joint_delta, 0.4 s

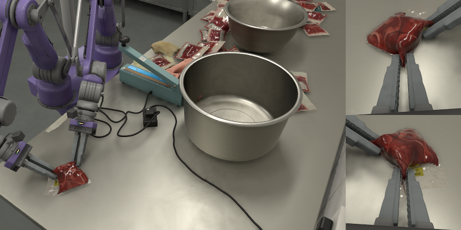R joints 66 20 131 59 89 85, 299 -514 15, 69 33 -64, 44 -90 1, 9. L joints -55 30 120 10 36 155, 325 -442 16, 27 -72 -64, -94 -34 0, 9. Torso joints 226. Camera 913 -787 803, -38 62 -69, 85 53 1

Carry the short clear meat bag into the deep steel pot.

R504480476500499501497 L499485476495505505494
